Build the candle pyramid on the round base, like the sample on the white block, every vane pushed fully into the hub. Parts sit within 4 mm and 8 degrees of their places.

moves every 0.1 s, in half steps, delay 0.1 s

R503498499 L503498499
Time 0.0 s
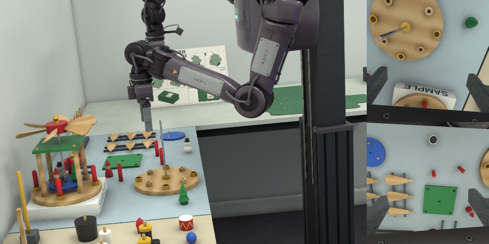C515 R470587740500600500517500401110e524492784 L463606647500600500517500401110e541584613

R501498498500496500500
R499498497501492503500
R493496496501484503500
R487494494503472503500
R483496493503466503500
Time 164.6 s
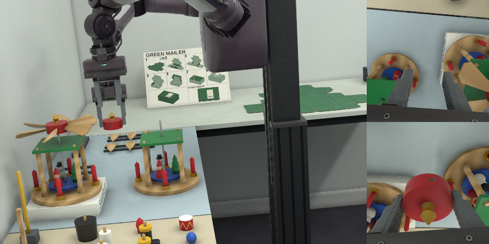C515 R436612681503597475598501518063e453520766 L442582620500600500400500498040e497499573

R578468441501494498500e491488455
R578470441499494497500e493488456
R578470441498494499500e494492452
R577470445500494500500e495492450
R570474451501494498500
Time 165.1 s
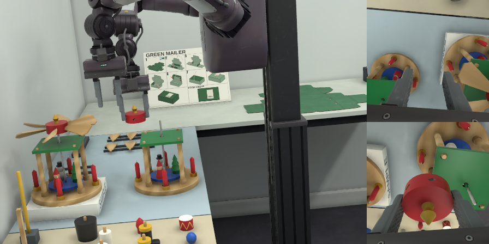C515 R457604664505597475597501524063e452516753 L442582620500600500400500498040e497499573

R562480459499494497500
R537496476
R515510492500498500500
hold
hold
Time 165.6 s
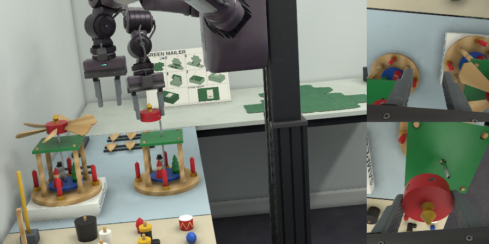C515 R466603658507597475596500527063e451517746 L442582621500600500400500498040e497499574

hold
hold
hold
hold
R499500502
R497500503
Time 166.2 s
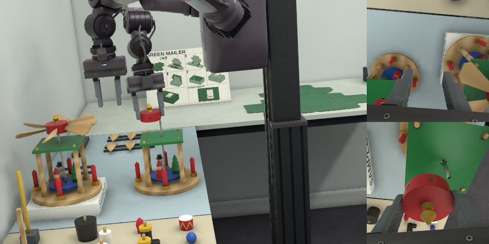C515 R465603658507597475596500527063e451517746 L442582620500600500400500498040e497499574

hold
R501500503
hold
hold
R510500507
R518500514
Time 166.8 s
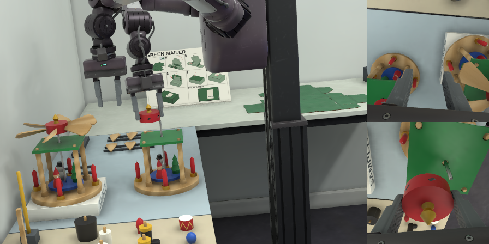C515 R466604658507597475596500527063e451517746 L442582620500600500400500498040e497499574

R527500521
R532502525500498500500
R527502521
R520500517
R511502510
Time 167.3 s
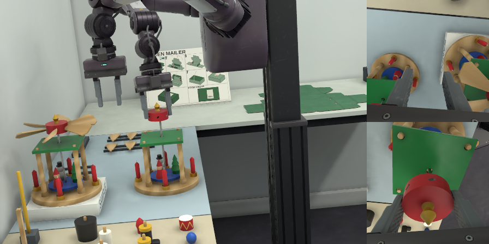C515 R472604663507597475596500528063e451518750 L442582621500600500400500498040e497499574

R505504504
R502508501
R501510503
R503512503
R503514503
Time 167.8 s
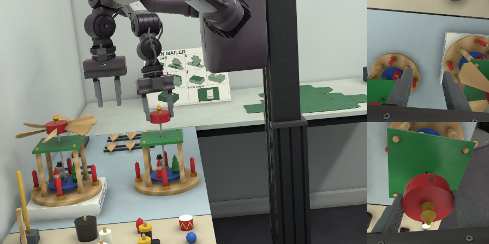C515 R473607664507597476596500528063e451519750 L442582620500600500400500498040e497499573

R501516503
R501516503e499506496
Re499502497
R504502501
hold
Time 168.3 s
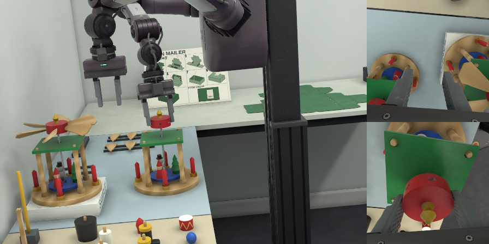C515 R473610664507597476596500528063e451521749 L442582620500600500400500498040e497498573

hold
R501498503500500500521
hold
hold
hold
hold
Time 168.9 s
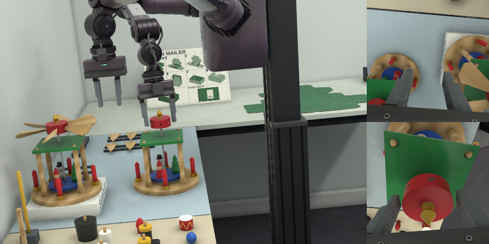C515 R473610664507597476596500528084e451521749 L442582620500600500400500498040e497498573

hold
R503496503
R503486505
R499472510
R494454525
R488444543
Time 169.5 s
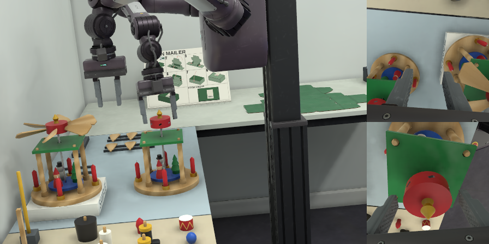C515 R472606665507597476596500528084e451518753 L442582620500600500400500498040e497498573

R481454565e516472574
R476468581e522480587
R482480568e521488572
R490490543e514492547
R496498520
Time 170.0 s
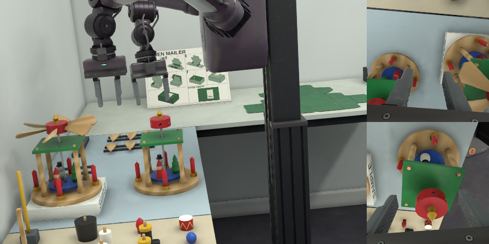C515 R467596682507597475596500528084e456512772 L442582621500600500400500498040e497499573

hold
hold
hold
B500499500
B497492500
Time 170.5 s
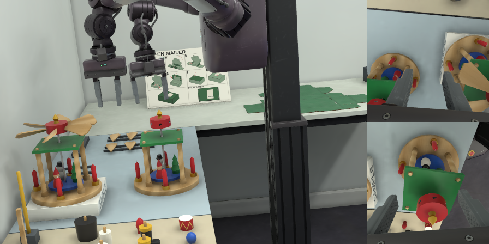C515 R466596683507597476596500528084e457512772 L442582620500600500400500498040e497499574

B493479500
B488464500
B485453501
B483448501
B483448501
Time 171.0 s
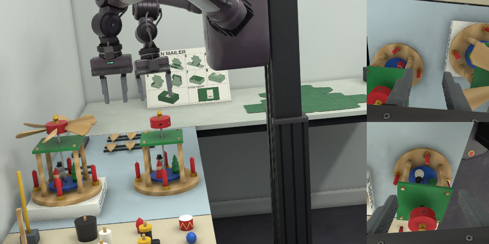C515 R471596701507597476596500528084e463512794 L447582638500600500400500497040e503499594

B485454500
B488464500
B493477501
hold
hold
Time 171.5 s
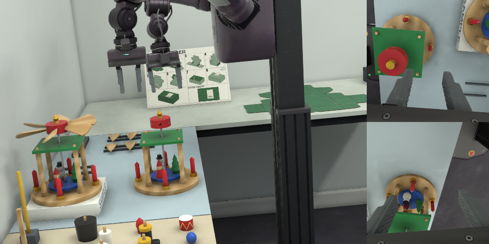C515 R477596722507597475596500528084e467512809 L453582659500600499400500497040e508499611

hold
hold
hold
hold
hold
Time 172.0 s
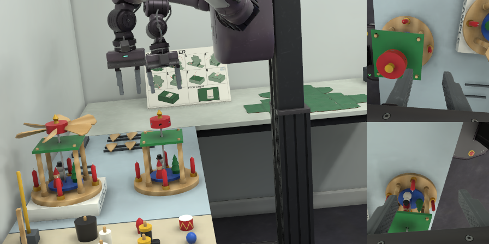C515 R477596720507597476596500528084e467512809 L453582657500600500400500497040e508499611

hold
hold
hold
R498506512497502501474
R492516525494504500500
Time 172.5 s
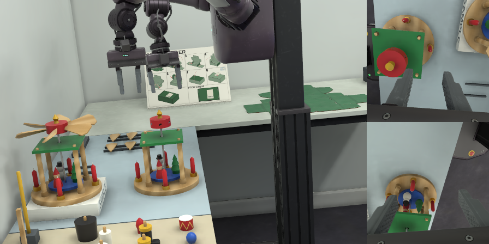C515 R477596720507597475596500528084e467513810 L453582657500600500400500497040e508499611

R482532544489506501500
R472546560485510501500
R470554568481512500500
R469556572479512500500
R468554574479512500500
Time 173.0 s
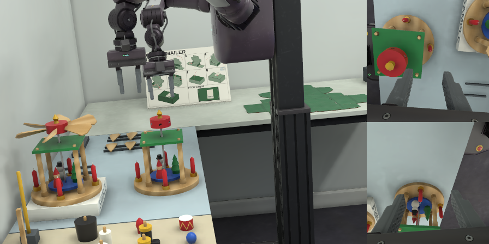C515 R470608735505592462598503520058e480525834 L453582658500600500400500497040e508499611

R470554574480512498500e577534575
R472556575484508497500e563520552
R470556574488506498500
R470554574490504499500
R471554577492502499500
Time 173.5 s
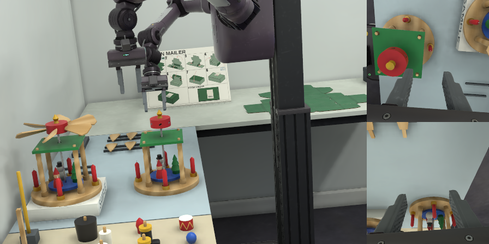C515 R461624755503585448599503511058e498532849 L453582658500600500400500497040e508499611

R471554577492504498500
R471556577492504498500
R471556577492502498500
R472552573490504497500
R478544556490504497500
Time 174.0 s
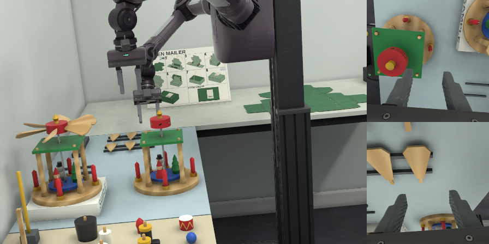C515 R452640777504581441600501508058e501537850 L453582658500600500400500497040e508499611

R486534537490504499500
R492524512
R499518491498502499500
R502508488
hold
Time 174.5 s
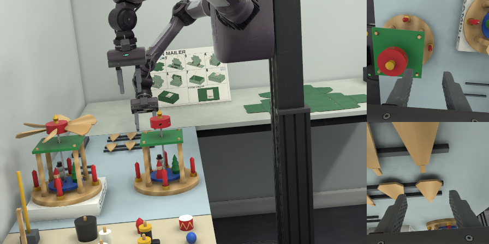C515 R449648783503576436600500505058e499540849 L453582658500600500400500497040e508499611

R503498499
hold
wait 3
R501498496
hold
hold
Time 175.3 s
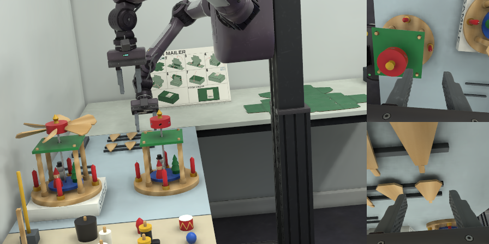C515 R449648782503577436600500505058e499540849 L453582658500600500400500497040e508499611

hold
R504506495e487502494
R504514487e483502488
R505522478e482514486
R505528477
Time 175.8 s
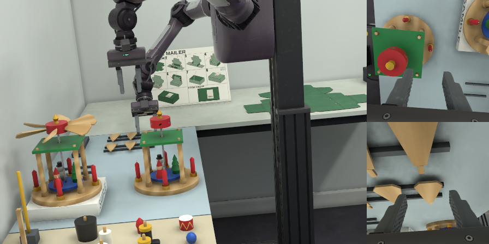C515 R450651779503577436600500505058e496541847 L453582658500600500400500497040e508499611

R505528478
R504520480
R502514486
R501510490
R502506494
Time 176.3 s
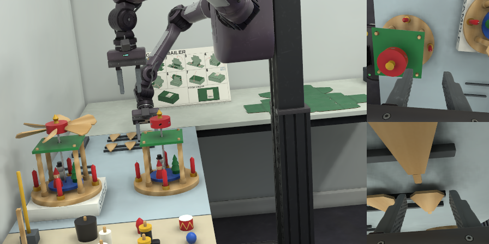C515 R450657775503577436600500505058e494545844 L453582658500600500400500497040e508499611

hold
hold
R502498501500502500478
hold
R503498499500500500500
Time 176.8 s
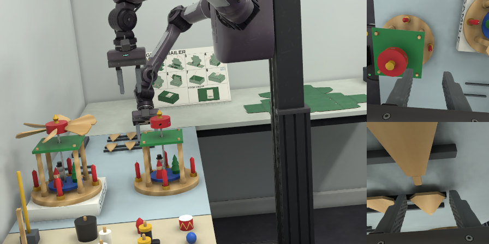C515 R450657775503577436600500504053e494546844 L453582658500600500400500497040e508499611

hold
hold
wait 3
R500484500
R501468496499500502500
R507446485500500506500
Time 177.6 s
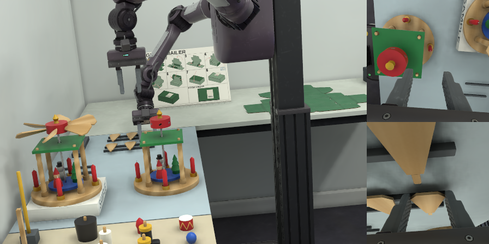C515 R450655774503577436600500504047e495544845 L453582658500600500400500497040e508499611

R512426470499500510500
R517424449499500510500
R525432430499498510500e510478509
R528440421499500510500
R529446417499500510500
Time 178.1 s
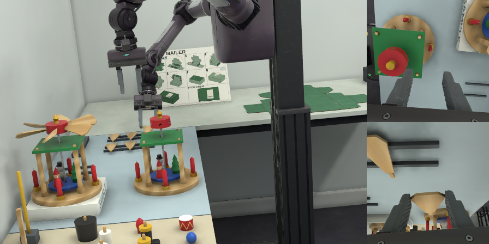C515 R454637761496576435599510505047e500538850 L453582658500600500400500497040e508499611

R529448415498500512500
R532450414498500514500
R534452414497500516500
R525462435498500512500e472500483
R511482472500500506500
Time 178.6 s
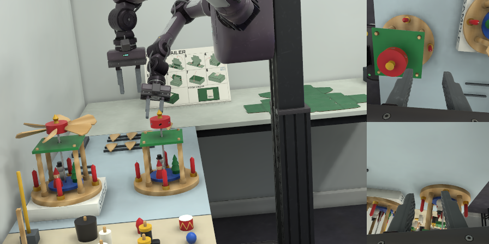C515 R462623738486574434597522504036e495538847 L453582658500600500400500497040e508499611

hold
R501500503
R501498503500500500522
R504502514501498498500
R505506529503496499500
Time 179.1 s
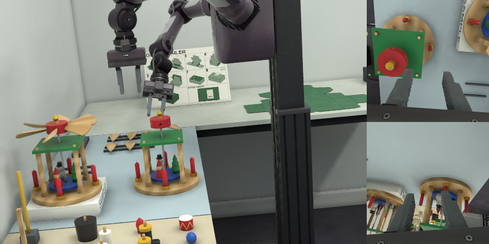C515 R463622736485574435597523504036e496538847 L453582658500600500400500497040e508499611

R507512557506492496500
R509516585507488492500
R510520600507484490500
R510524606508480488500
R508524606508480488500
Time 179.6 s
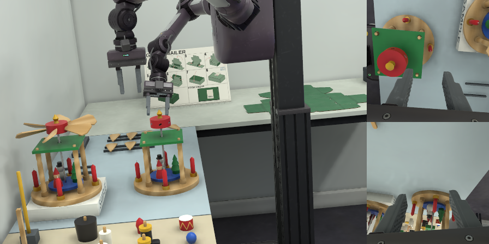C515 R465626757498578438597516517058e507535853 L453582658500600500400500497040e508499611

R506522605506482489500e518488508
R506522605503484490500e511488506
R506524607503484490500
R506524605502484492500
R504524604502486494500
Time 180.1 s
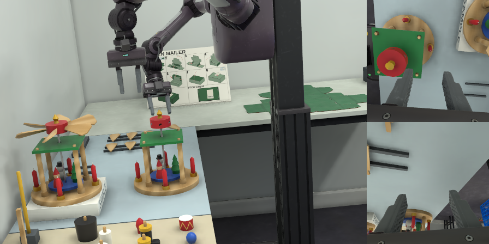C515 R466633787515580442594506533058e511532855 L453582658500600500400500497040e508499611

R504526604500490494500
R505526602500492494500
R505526602499492496500
R505526602499492497500
R504526604499492497500e462522480
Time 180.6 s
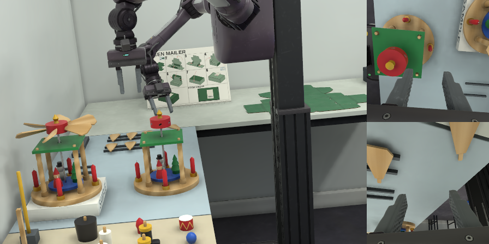C515 R467641817525578443591502541058e507534853 L453582658500600500400500497040e508499611

R505526602499492497500
R504522585499492497500
R502518566499492497500e444536459
R504516533
R508518501
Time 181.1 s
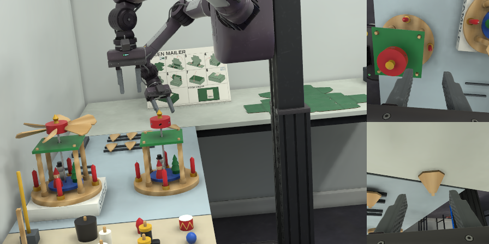C515 R467647840531576443588500548058e495542846 L453582658500600500400500497040e508499611

R509510490
R506502494
hold
hold
hold
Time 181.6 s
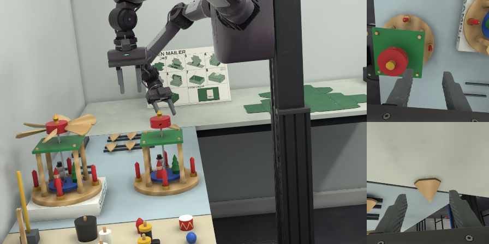C515 R469649839531576443588500548058e496543846 L453582658500600500400500497040e508499611

hold
hold
R503498497
R503498497
hold
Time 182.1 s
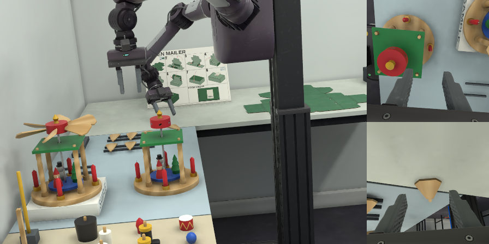C515 R468649839531577443588500548058e496543846 L453582658500600500400500497040e508499611

hold
R507504492
R511512485
R514520477
R515526473
R516526476
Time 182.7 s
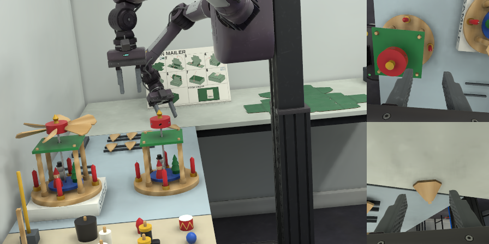C515 R470653835531576443588500548058e498544847 L453582658500600500400500497040e508499611

R512520481
R509516486
R507512490
hold
hold
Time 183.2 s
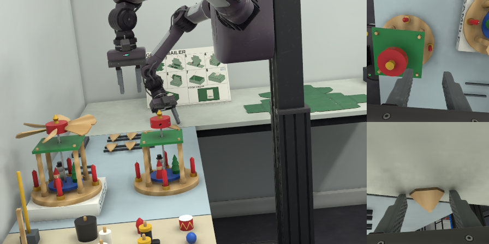C515 R473658832531577443588500548058e499546847 L453582658500600500400500497040e508499611

R503500497500500500478
hold
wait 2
R501500496
hold
hold
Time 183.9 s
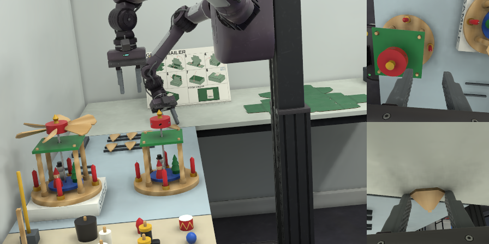C515 R473658831531576443588500548046e499546847 L453582658500600500400500497040e508499611

hold
R503498499
hold
hold
hold
R501498498500500500510
R501498498500500500508
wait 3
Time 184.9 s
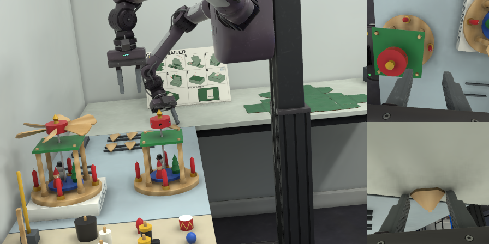C515 R473658831531576443588500548054e499546847 L453582658500600500400500497040e508499611

hold
hold
R506500496
R506500494502500501482
hold
R503500497500500500500
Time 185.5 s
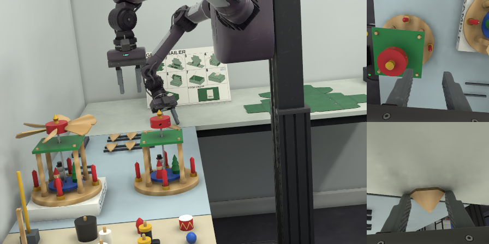C515 R473658831531577444588500548046e500546848 L453582658500600500400500497040e508499611

hold
hold
hold
R501486498
R500468494499502502500
R499446477499506508500
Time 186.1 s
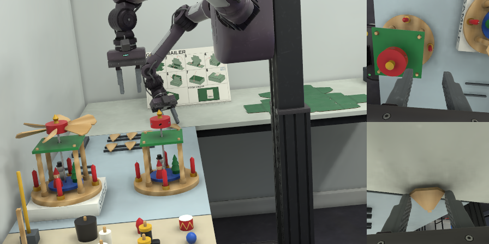C515 R473655830530577443588501547046e501544849 L453582658500600500400500497040e508499611

R500432456498510512500
R499432432498512514500
R498442415496512511500
R495452404497510510500
R494460399497508510500
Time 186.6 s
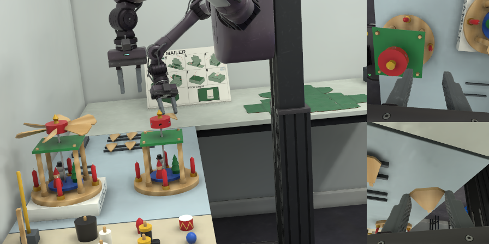C515 R472639811515578440592511538046e520535857 L453582658500600500400500497040e508499611

R496464400497508510500
R498464401497508510500
R501464399497508510500
R501466399498508508500
R499468399496508507500
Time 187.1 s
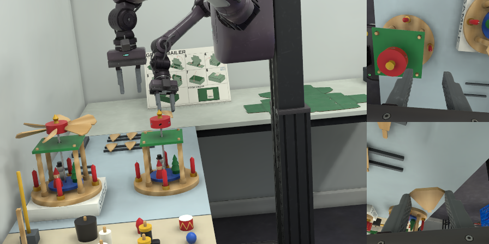C515 R471629783504578438593520530046e524534858 L453582658500600500400500497040e508499611

R499470399495506509500
R501470399497506510500
R501470399498508508500e459508491
R503470400498508508500e448510485
R503470400497508510500e440512479
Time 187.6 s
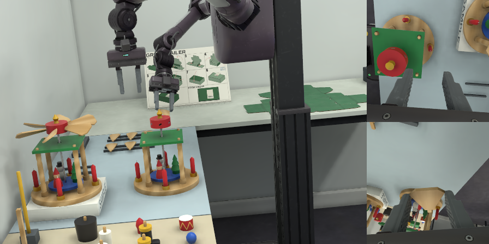C515 R470621755493576435593528523046e514536856 L453582658500600500400500497040e508499611

R505470401496508511500e437518473
R505470401498508512500
R507470401498508512500
R507468401496508511500
R507470401496510511500
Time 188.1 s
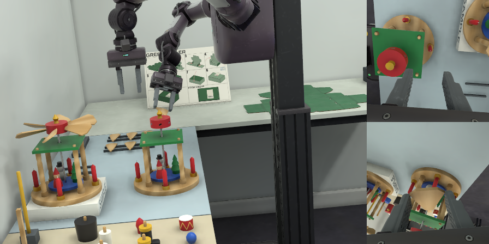C515 R471613727480573435591538515046e494543845 L453582658500600500400500497040e508499611

R507472401496510513500
R505476407495512515500e428530418
R504482417495512515500
R504490440498506512500
R503496463498502506500
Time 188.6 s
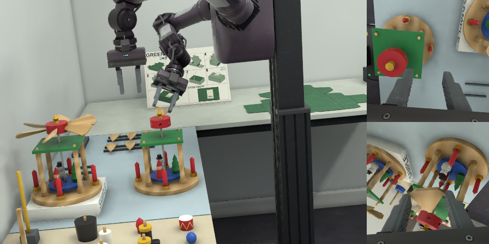C515 R472608703466568435587549505046e476552824 L453582657500600500400500497040e508499611

R503498484
hold
R501500503500500500500
R501500503
R502498501
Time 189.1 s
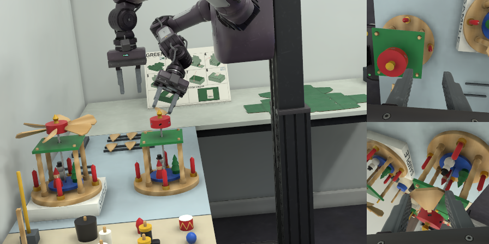C515 R472608700465567435587550505046e475553822 L453582658500600500400500497040e508499611

R503498490
R504498480500502500500
R503500478
R502500480
R503498484
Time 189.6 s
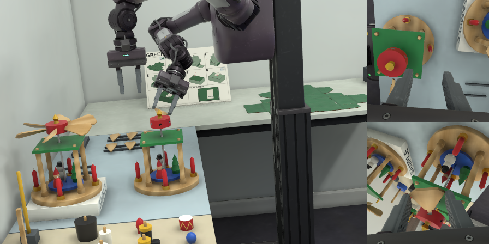C515 R472608695464567435587550504046e473555816 L453582657500600500400500497040e508499611

R502498488
R503498490
R502498492
R502498492
R501498492
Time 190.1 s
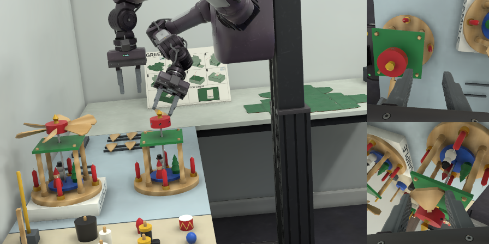C515 R472608692465567435587550504046e472556812 L453582658500600500400500497040e508499611

R502498494
hold
hold
hold
R501500503
hold
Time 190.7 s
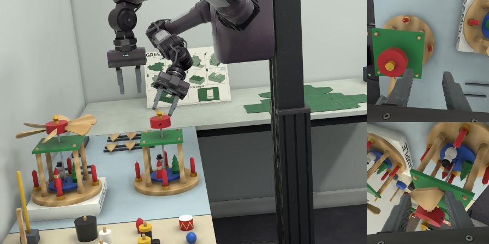C515 R472608691464567435587550504046e471556811 L453582658500600500400500497040e508499611

R503498499e495494496
R502498492
R502498492
R504498495498500499500
R503502497494500500500
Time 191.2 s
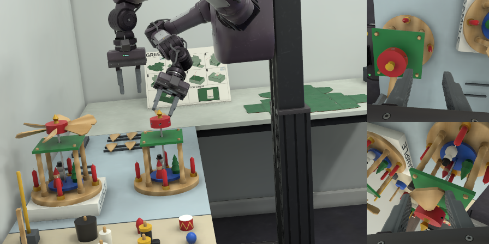C515 R472608689465567435587549504046e470556809 L453582657500600500400500497040e508499611

R503506499492502499500
R504506501489502501500
R502506501489500501524
R502502501494500500500
hold
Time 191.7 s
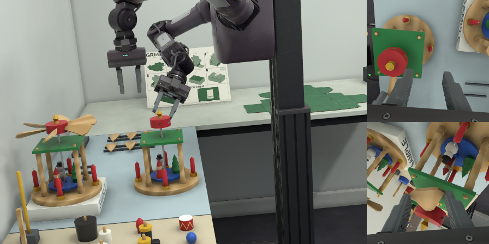C515 R472609689464562430587550499046e473557813 L453582658500600500400500497040e508499611

hold
hold
hold
hold
hold
R501502503
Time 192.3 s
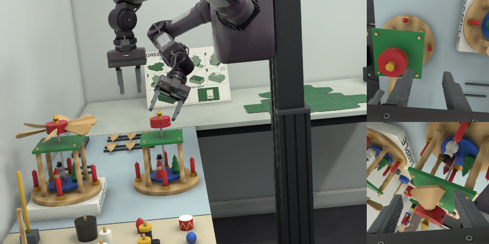C515 R472609689464562430587550499070e473557813 L453582658500600500400500497040e508499611

R493506502506496500500
R482512503512492502488
R479508501510488501500
R481502500506482500500
R477500499502474501500
